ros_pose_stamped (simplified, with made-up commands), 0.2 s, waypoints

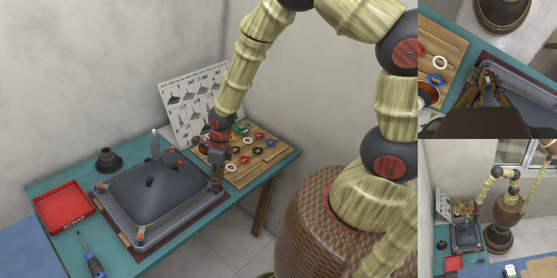R 462 19 69, 0 0 -100, -37 93 0, 14. Base. Camera 81 609 834, 45 -63 -63, -79 -61 5
pose: {position: {x: 0.4619, y: 0.0188, z: 0.0686}, orientation: {x: -0.186, y: 0.983, z: -0.001, w: 0.002}}
gripper: {position: 0.0140}
base: {forward: 0.0000, left: 0.0000, turn_left: 0.000}

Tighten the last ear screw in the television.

pose: {position: {x: 0.4620, y: 0.0187, z: 0.0672}, orientation: {x: -0.185, y: 0.983, z: 0.000, w: 0.002}}
gripper: {position: 0.0136}
